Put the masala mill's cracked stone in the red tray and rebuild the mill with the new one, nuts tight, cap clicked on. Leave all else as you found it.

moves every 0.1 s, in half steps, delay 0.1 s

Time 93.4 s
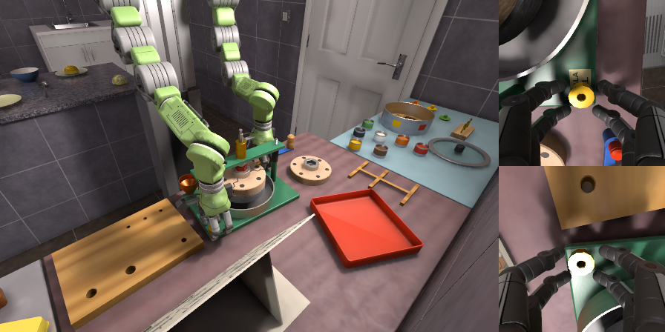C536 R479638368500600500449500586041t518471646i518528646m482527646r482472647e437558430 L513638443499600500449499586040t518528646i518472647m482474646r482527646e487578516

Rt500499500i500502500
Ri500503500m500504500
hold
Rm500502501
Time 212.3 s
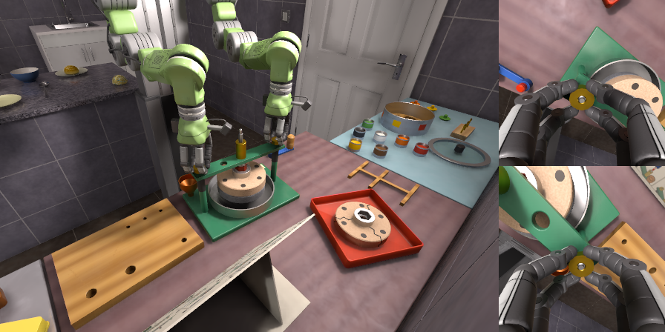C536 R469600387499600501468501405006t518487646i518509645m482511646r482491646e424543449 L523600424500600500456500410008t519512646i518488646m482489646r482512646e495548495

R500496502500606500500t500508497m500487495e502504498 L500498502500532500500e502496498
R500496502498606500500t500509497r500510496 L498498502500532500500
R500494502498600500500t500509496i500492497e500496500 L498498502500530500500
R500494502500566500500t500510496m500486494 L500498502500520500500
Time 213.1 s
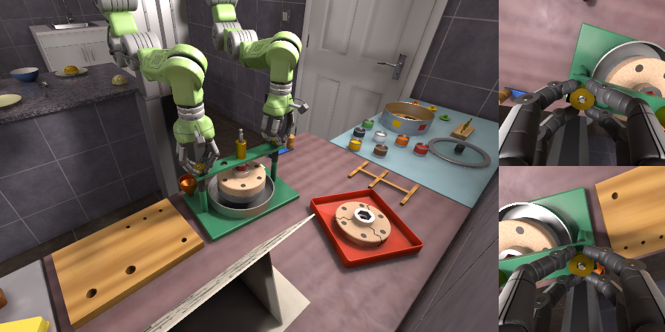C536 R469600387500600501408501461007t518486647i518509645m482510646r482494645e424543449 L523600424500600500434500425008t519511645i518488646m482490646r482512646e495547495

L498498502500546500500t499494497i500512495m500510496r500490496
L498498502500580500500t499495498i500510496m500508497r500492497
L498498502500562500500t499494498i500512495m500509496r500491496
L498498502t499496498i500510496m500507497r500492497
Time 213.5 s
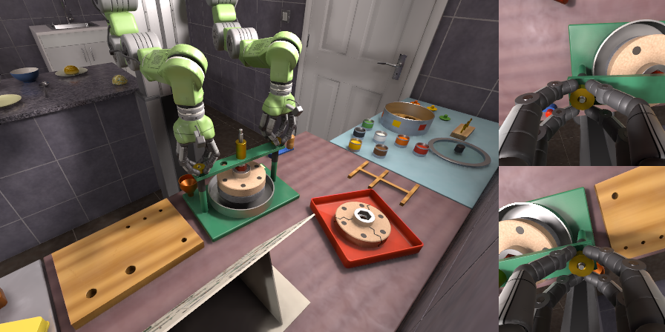C536 R469600387500600501408500461007t518486647i518509645m482510646r482494645e424543449 L523600424500600500410500457008t519511645i518488646m482490646r482512646e494545495

Li500509496m500506497r500493497
L498498502498500502500i500510496m500507497r500492497
Lt499495498i500512495m500509496r500491496
L498498502500500500500i500513495r500490496
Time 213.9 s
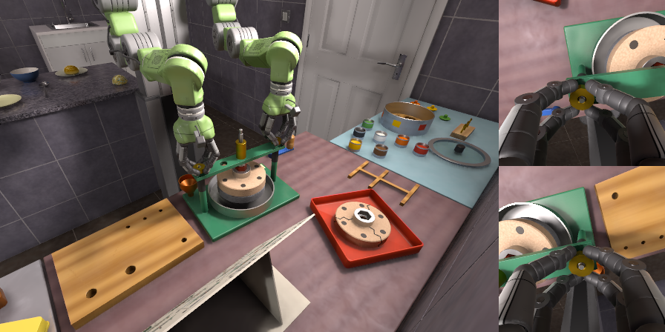C536 R469600387500600501408500461007t518486647i518509645m482510646r482494645e424543449 L523600424499600500409499459008t519511645i518487646m482490646r482512646e495545496

hold
hold
L498498502500546500500
L498498502500586500500
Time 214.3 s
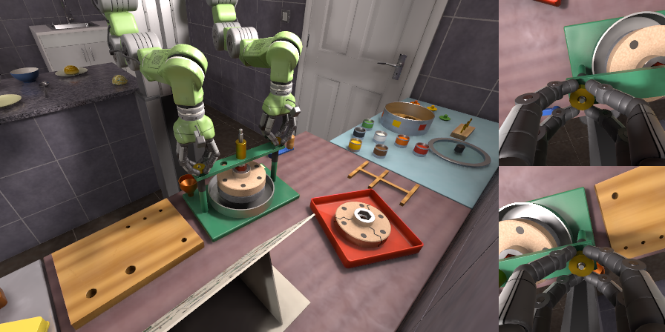C536 R469600387500600501408500461007t518486647i518509645m482510646r482494645e424543449 L523600424500600500404500470007t519511645i518488646m482490645r482512646e495544495

L498498502500564500500
L498498502498524500500
hold
hold
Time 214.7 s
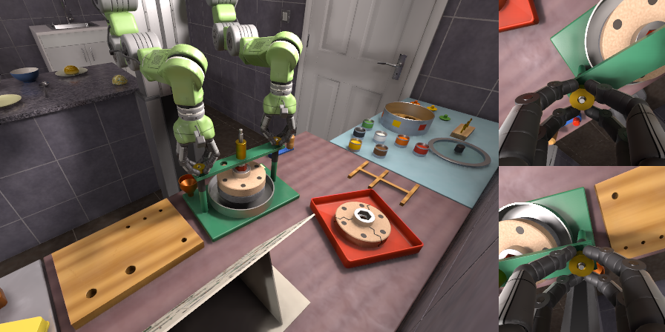C536 R469600387500600501408500461007t518486647i518509645m482510646r482494645e424543449 L523600424500600499400500499007t519510645i518488646m482491645r482512646e494543496

L498498502500494500500t499497499i500510496m500506498r500492497
L498496502500488500500t500499499i500503499m500502499r500497499
Rm500490496 L498498502500486500500t500501500i500499500m500499500r500501500
L498498502500480500500t500501500i500499500m500499500
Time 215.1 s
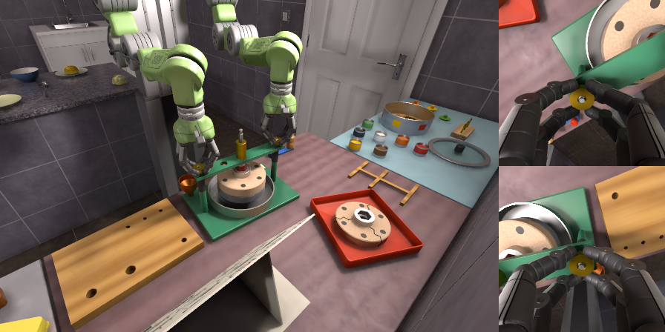C536 R469600387500600501408501461007t518486647i518509645m482510646r482494645e424543449 L523600424500600500400500492009t519511645i518486646m482489646r482512646e494544496

L498498502500450500500t500502500i500499500m500499500r500502500
L498498502500418500500t500502500i500498500m500498500r500503500
L500498502500402500500t500506500i500494500m500494499r500507500
L500500504500398500500t499506500i500492500m500494499r500507500
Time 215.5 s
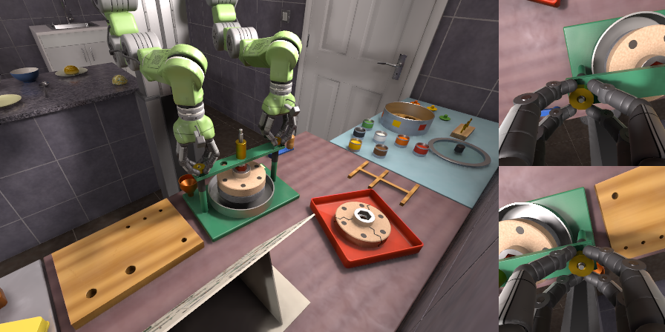C536 R469600387500600501408501461007t518486647i518509645m482510646r482494645e424543449 L523600424500600500418500443014t519515645i518485646m482485646r482515646e495546495

L500500504500398500500t499505501i500491501m500494500r500505501
L500498504500398500500t499503501i500497501
L500498502500400500500
L500498502500398500500
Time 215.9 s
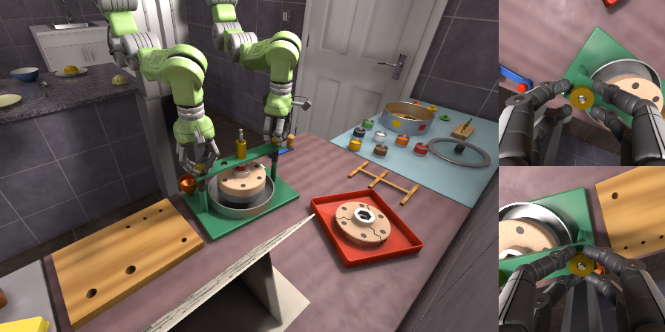C536 R469600387500600501408501461007t518486647i518509645m482510646r482494645e424543449 L523600424500600500479500402026t518520646i518478647m482479646r482520647e495550495

L498498502500398500500m500500501e502506498
L500500502500406500500
L500500502500440500500
hold
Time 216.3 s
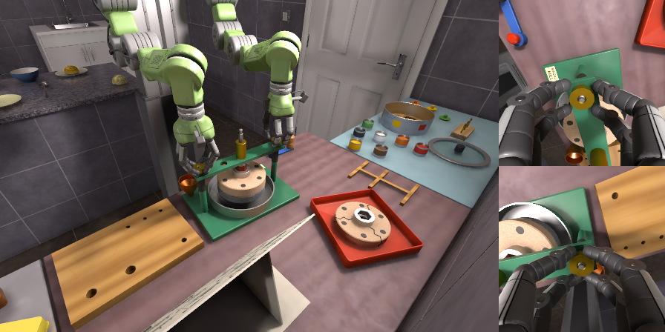C536 R469600387500600501408501461007t518486647i518509645m482510646r482494645e424543449 L523600424500600500542500409026t518520646i518479647m482479647r482520647e495551495

L498498504
L498498504
Lt500498500i500504500m500503500r500497500
L500498502500506500500t500492500i500506500m500505500r500495500
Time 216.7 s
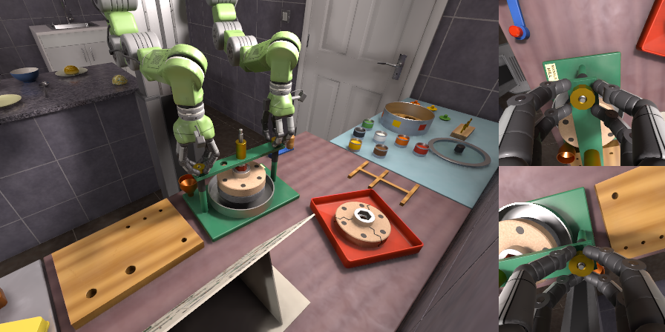C536 R469600387500600501408501461007t518486647i518509645m482510646r482494645e424543449 L523600424500600500543500409025t518520646i518479647m482480647r482520647e495552495

L500500502500512500500t500493500m500506500r500495500
L500500502500514500500i500506500m500506500r500495500
L500500502500514500500t500501500i500506500m500506500r500495500
L498500502500514500500t500498499i500502499m500502499r500498499
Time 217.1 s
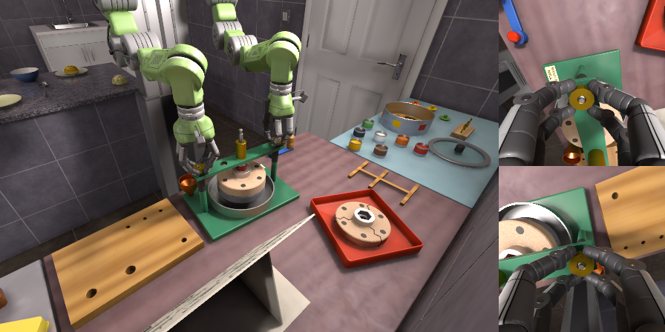C536 R469600387500600501408501461007t518486647i518509645m482510646r482494645e424543449 L523600424500600500534500406013t518514647i518486647m482486647r482514647e495551494

L498500502500518500500t500495498i500506497m500506497r500494497
L500500502500546500500t500494498i500507497m500506497
L500498502498574500500t500494498i500508496m500506497r500494497
L500498504498588500500i500509496r500493497
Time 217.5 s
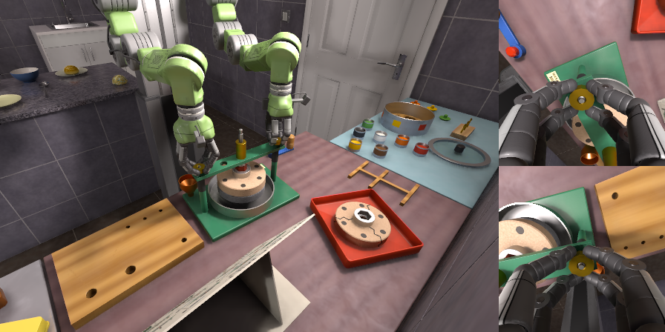C536 R469600387500600501408501461007t518486647i518509645m482510646r482494645e424543449 L523600424500600500501500400008t519511645i518486646m482490645r482512645e495550495

L500496502500590500500i500511495m500505498r500492497
L500496502500590500500t499496498m500506497r500491497
L500496502500584500500t499496498i500512495m500507497r500490496
L500496502500554500500
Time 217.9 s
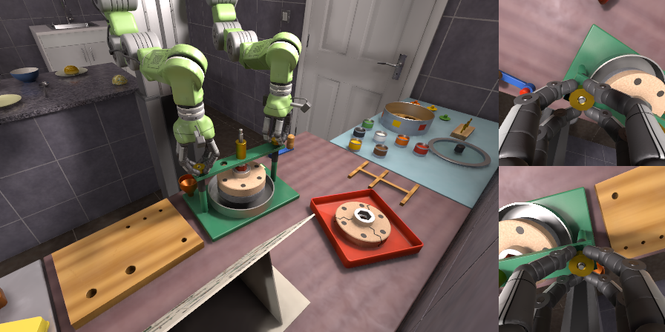C536 R469600387500600501408501461007t518486647i518509645m482510646r482494645e424543449 L523601424500600500441500419004t520507644i518487646m482494644r482511645e495547495

Rm500491496r500508495 L500494500498522500500
L500494500t498497499i500513495m500505497r500490496
hold
Rt500508497i500492497m500493498r500506497 Lm500505498
Rt500503499i500497499m500498499r500502499 Lt498502500i500508497m500499499r500496498
R502492500t500499500i500501500m500501500r500499500 L500492500t498511502i500498500m500489502r500506501
Rt500499500r500498500 Lt498517503i500491501m500482503r500513502
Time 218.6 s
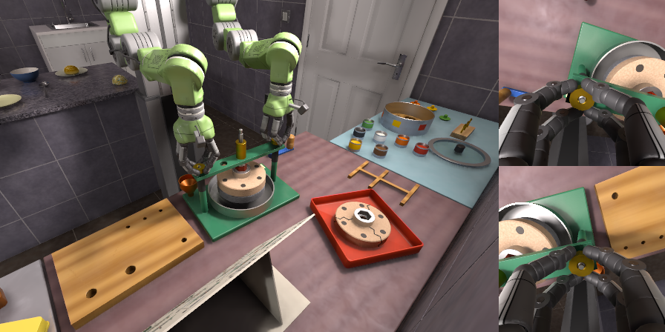C536 R469600387500600501408500461008t518485647i518509645m482510646r482494645e424543449 L523601424500600500434500425004t521506644i518487646m482495644r482510645e495547496

Rt500499500i500502500m500501500r500497500 Lt498518503i500490501m500480503r500513502
Rt500498500i500503500m500502500r500496500 Lt497519503i500491500m500478503
Rt500495500i500508501m500507500r500490500 Lt499506501i500495500m500482502r500504500
Rt500490499i500516501m500512500r500481500 Lt499500500i500499500m500495501r500501500
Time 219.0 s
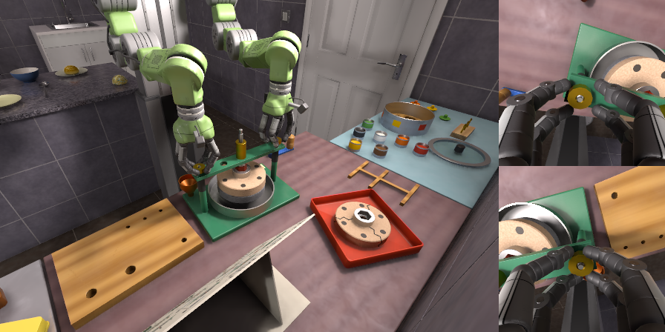C536 R468600387500600501408500462011t518482647i518509645m482513646r482493645e424543449 L523600423500600499434499425034t518526647i518477647m482476646r482523647e495547495

R502492500t500493499i500519502m500510500r500477501 Lt500497500m500502500
Rt500498500i500522503r500475502 Lm500505500
Ri500510501r500480502
R500500504500502500500i500500501r500498501
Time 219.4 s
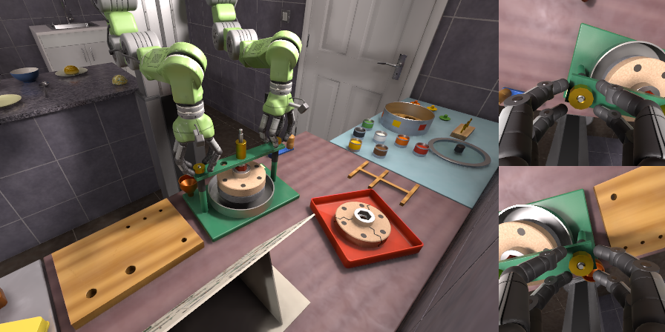C536 R469599386500600501407501463035t518475646i518525646m482523646r482475646e424542449 L523600424500600499434499425032t518524647i518476647m482474647r482524647e495547495

R502496502i500495500r500506501 L500500502
hold
Rr500505500
hold
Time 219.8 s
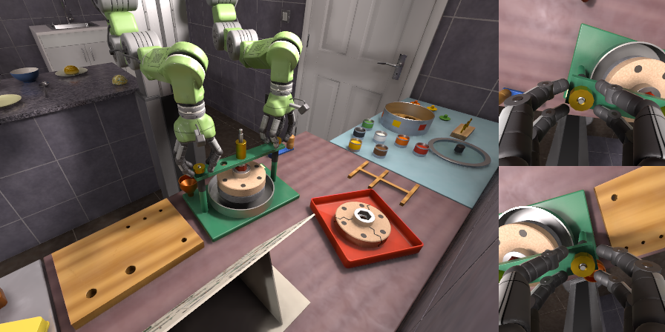C536 R469599386500600501407501463032t518476647i518525647m482524646r482475647e424542449 L523600423500600499434499425031t518524647i518476647m482476647r482524647e495547495

L500498504
R500492502t500497500i500503500m500503500r500498500 L500494504
R500476504t500491500i500508500m500509500r500492500 L500480504
R498460506500496500500t500486500i500514500m500514500r500486500 L500462504
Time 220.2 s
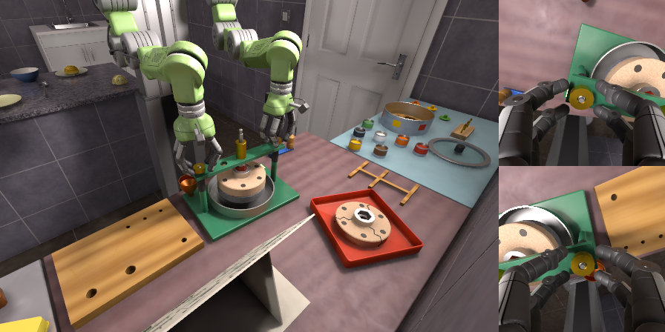C536 R469597386501600501407501464038t518473647i518527647m482526646r482474647e424541449 L523598424500600499434499425031t518524647i518476647m482476647r482524647e495546495

R491454519500478500500t500486500i500515500m500515500r500485500 L504452506500498500500
R486460531500460500500 L509454511502496500500
R482472539500440500500 L517460519502494500500
R481484543500426502500 L526466524500490500500
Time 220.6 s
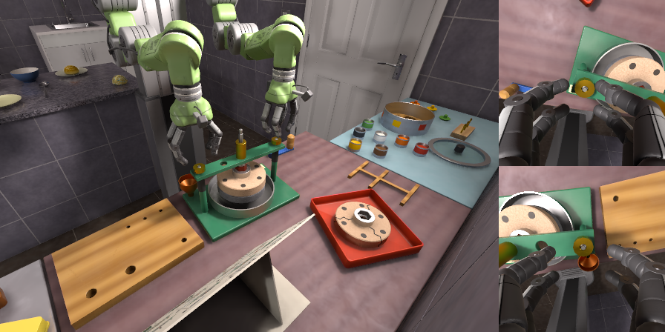C536 R467589391501600500421501439065t518459647i518541647m482540646r482460647e421539453 L525589425500600500436500423031t518524647i518476647m482476647r482524647e496541496

R481498541500420502500 L536474532500488500500
R482508537500418500500 L542480537500490500500
R484514533502416500500 L540486536502492500500
R484518529502418502500 L534490528
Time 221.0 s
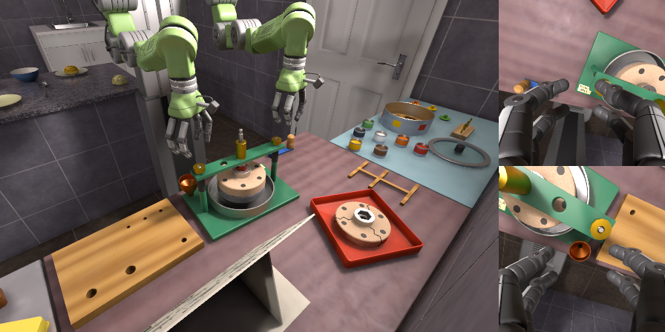C536 R463590399500600500470500405066t518459647i518541647m482541646r482459647e417544460 L534585432500600500442500419031t518524647i518476647m482476647r482524647e499539499

R484520527500418500500 L519494515
R484522525500418500500
R483522523500418500500
R483522523500418500500
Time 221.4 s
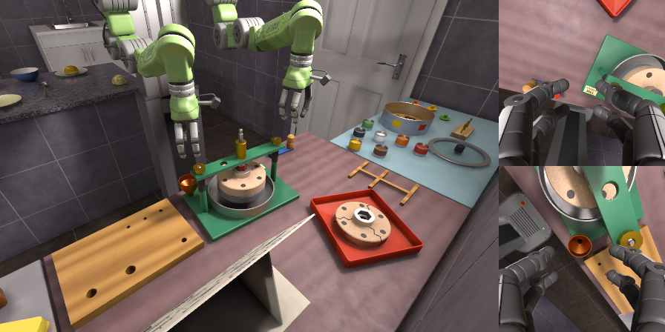C536 R460595404500600500531500405066t518459647i518541647m482541646r482459647e414551464 L536584434500600501442501419031t518524647i518476647m482476647r482524647e500538500

R485524521500418500500
R487528519502418500500
R489530515502418500500
R489532511500418500500
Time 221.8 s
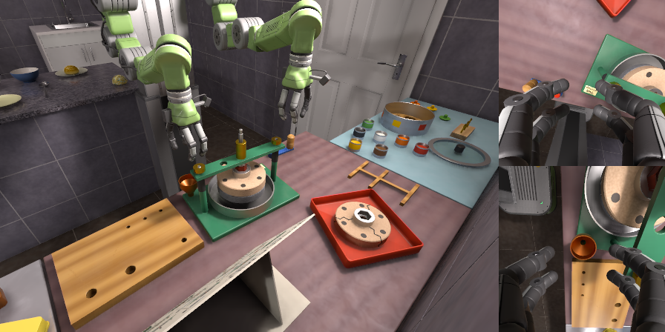C536 R457601408500600500580500441066t518459647i518541647m482541646r482459647e412558467 L536584434500600501442501419031t518524647i518476647m482476647r482524647e500538500

R488536507500420500500
R490540501500418500500
R494542492500418500500 L498498504
R495544486500424500500
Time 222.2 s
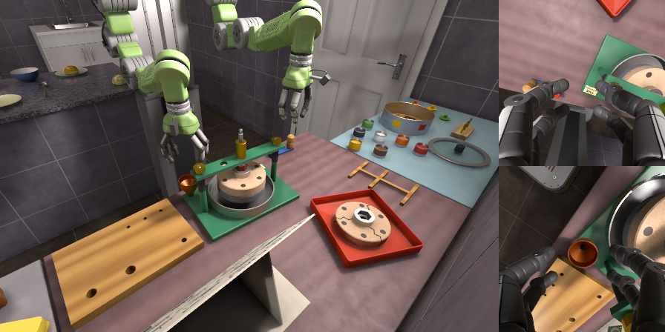C536 R455610407500600501600500498066t518459647i518541647m482541646r482459647e411565468 L536584434500600501442501419031t518524647i518476647m482476647r482524647e500538500

R497544482500444500500
R499536482498464500500 L500500502500498500500
R499520490
hold
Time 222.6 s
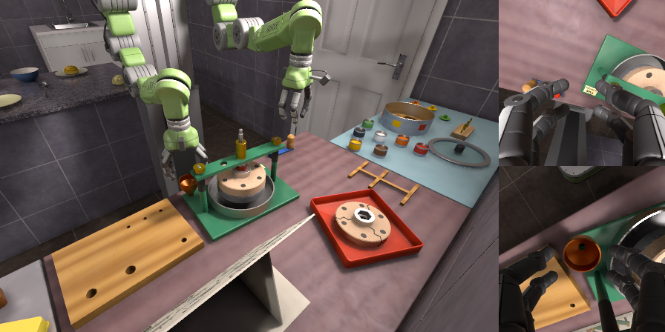C536 R455617404500600500596500527066t518459647i518541647m482541646r482459647e412570466 L536584434500600501443501418031t518524647i518476647m482476647r482524647e500538500

R500498502500500500500
hold
Re502518496
Re502518498
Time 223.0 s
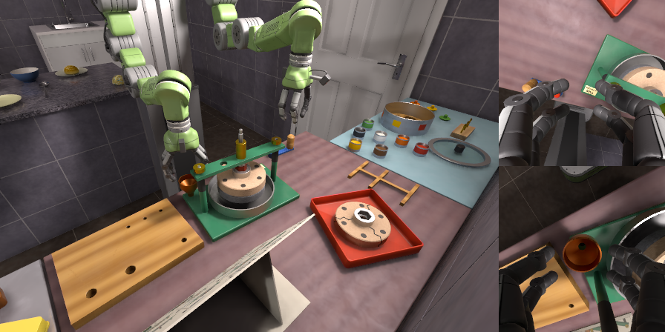C536 R455618404500600501596500527066t518459647i518541647m482541646r482459647e412570466 L536584434500600501443501418031t518524647i518476647m482476647r482524647e500538500

hold
hold
hold
hold
R496500504
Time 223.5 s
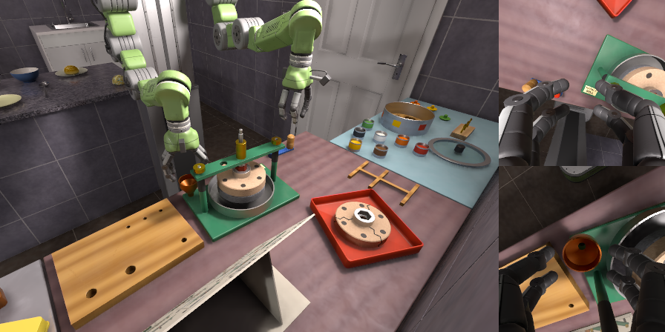C536 R455618404500600500596500527066t518459647i518541647m482541646r482459647e412572466 L536584434500600501443501418031t518524647i518476647m482476647r482524647e500538500

L496496502
hold
R498500502 L498498502
hold
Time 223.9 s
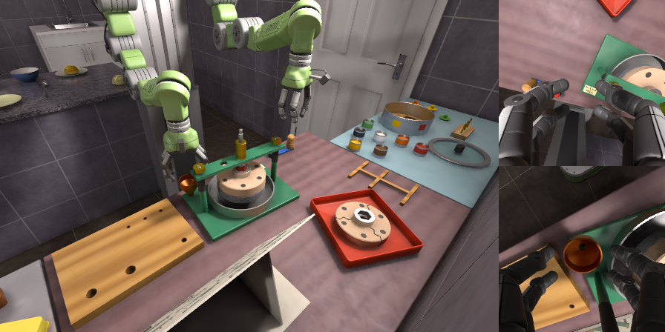C536 R455618404500600500596500527066t518459647i518541647m482541646r482459647e412572466 L536584434500600501443501418031t518524647i518476647m482476647r482524647e500538500

hold
R500510502498500498500
R502522502
R500530502
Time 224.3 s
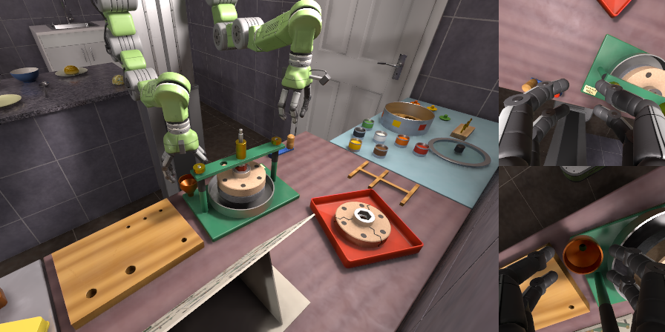C536 R455620404500600500596500527066t518459647i518541647m482541646r482459647e411573466 L536584434500600501443501418031t518524647i518476647m482476647r482524647e500538500

R500530502
R500524502
R498516502
R498508504
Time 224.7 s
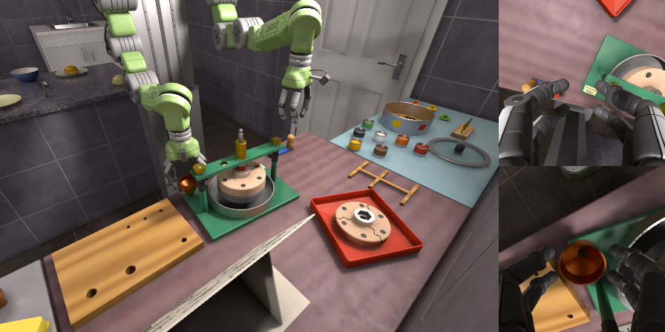C536 R455626404500600500596500527066t518459647i518541647m482541646r482459647e411575467 L536584434500600501443501418031t518524647i518476647m482476647r482524647e500538500

hold
R500498502
hold
Rt500503500i500497500m500497500r500503500
Rt500505500i500495500m500495500r500505500
R500500502m500495500
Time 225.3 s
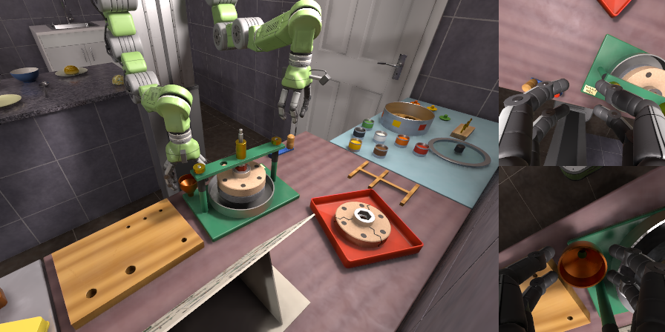C536 R455627404500600500596500527064t518460647i518540647m482540646r482460647e411576467 L536584434500600501443501418031t518524647i518476647m482476647r482524647e500538500

Rt500505500i500495500m500495500r500505500
Rt500505500i500495500m500495500r500505500
Rt500506500i500495500m500495500r500505500
Rt500506500i500495500m500495500r500505500
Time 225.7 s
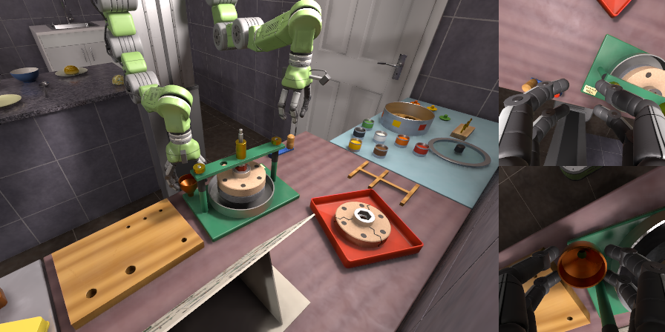C536 R455627404500600500596500527052t518467647i518534647m482534647r482466647e411576467 L536584434500600501443501418031t518524647i518476647m482476647r482524647e500538500

Rt500506500i500495500m500495500r500505500
Rt500501499i500499500m500501500r500501500
Rt500505499i500493499m500493499r500506499
Rt500510497i500487497m500486497r500512497
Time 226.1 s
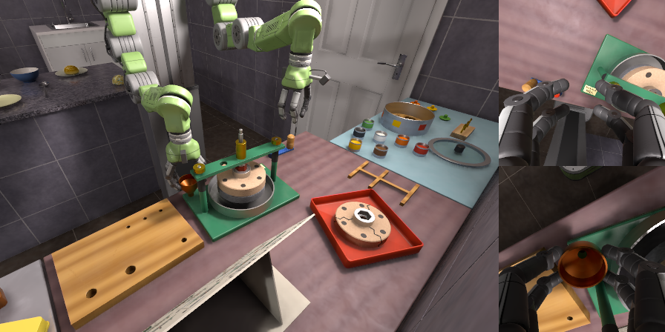C536 R455627404500600500596500527047t518470647i518532647m482533647r482469647e411576467 L536584434500600501443501418031t518524647i518476647m482476647r482524647e500538500

Rt500513496i500482495m500481495r500517495
hold
Rm500483496r500516496
Rt500511497i500484496
R498496502
R498484502
R500470502500498500500
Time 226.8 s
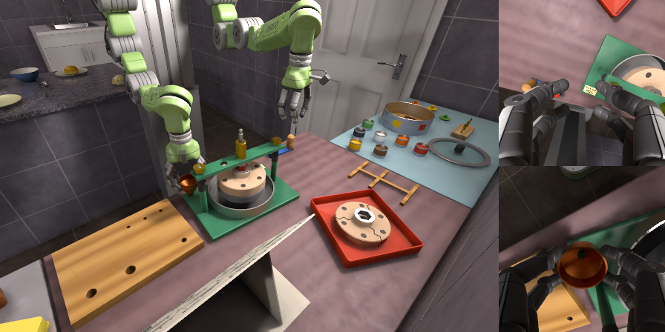C536 R455626404500600500596500527043t518471646i518530646m482531646r482470646e411575467 L536584434500600501443501418031t518524647i518476647m482476647r482524647e500538500

R504448504500492500500
R508426505500480500500e513476487
R516414505500454500500e519470479
R526412504500430500500
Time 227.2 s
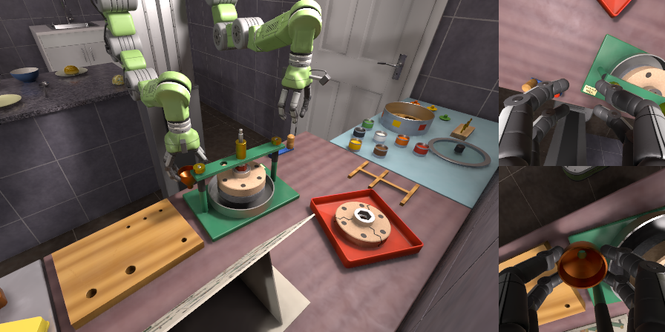C536 R456614404501600499592500538043t518471646i518530646m482531646r482470646e413571465 L536584434500600501443501418031t518524647i518476647m482476647r482524647e500538500

R532420502500420500500
R534430500500418500500
R536436498502416500500
R540442497502418500500
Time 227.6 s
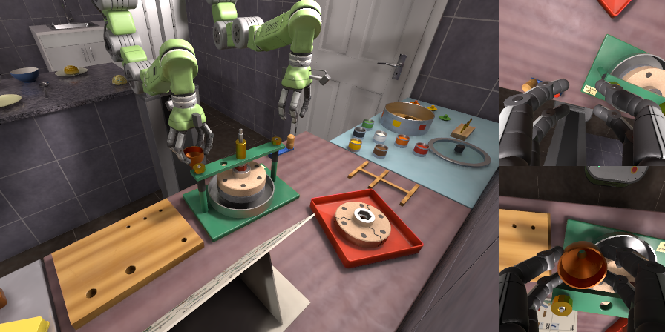C536 R462599404501600499561500579043t518471646i518530646m482531646r482470646e417564462 L536584434500600501443501418031t518524647i518476647m482476647r482524647e500538500

R544446493500422500500
R547450489500426498500
R553462485500434498500
R553478479500446498500
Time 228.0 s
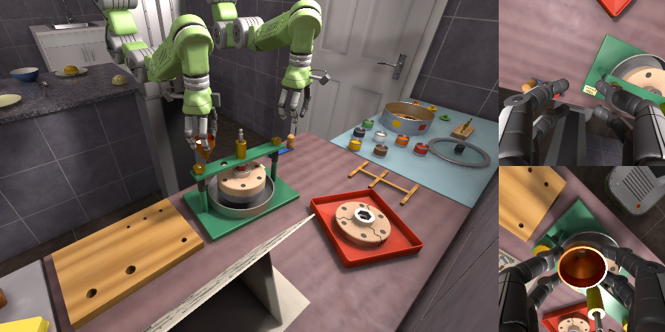C536 R472588402501600501506499600043t518471646i518530646m482531646r482470646e424553456 L536584434500600501443501418031t518524647i518476647m482476647r482524647e500538500

R549496477500464500500
R539506477498480500500
R521506489498492498500
R506502500 L498498504
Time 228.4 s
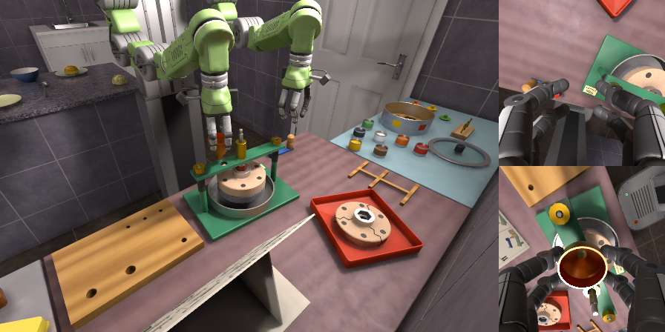C536 R483587397500600501476499597043t518471646i518530646m482531646r482470646e433551449 L536584433500600501443501418031t518524647i518476647m482476647r482524647e500538500

Re494462506
hold
hold
hold
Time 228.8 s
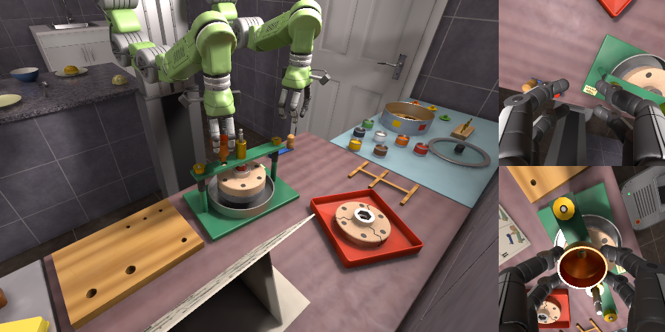C536 R483587397501600501476499597043t518471646i518530646m482531646r482470646e433552449 L536584434500600501443501418031t518524647i518476647m482476647r482524647e500538500

R500500500 L500500500
L500500500
hold
hold
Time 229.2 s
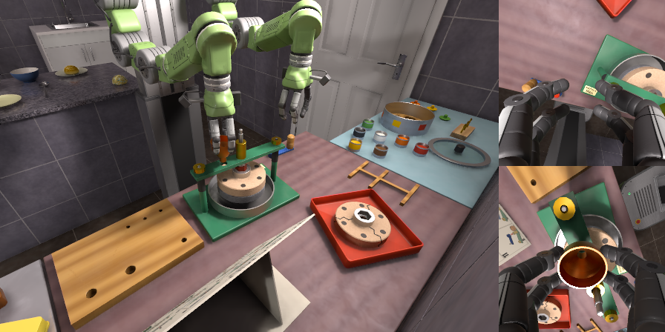C536 R484587396501600501476499597043t518471646i518530646m482531646r482470646e433552449 L536584433500600501443501418031t518524647i518476647m482476647r482524647e500538500

Re494456504 L498498504
hold
R498502502500498500500
R500508502
